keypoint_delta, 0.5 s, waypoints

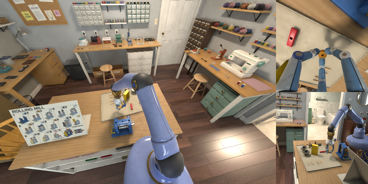R -166 717 501, 0 100 0, -98 0 -20, 18, tips 0 -16 146, 15 8 146, -16 9 146. Base. Camera 784, 0 72 70, 100 0 0

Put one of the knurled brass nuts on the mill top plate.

R508474487485501500516501498t500510495i488493493m512493493 B500500500
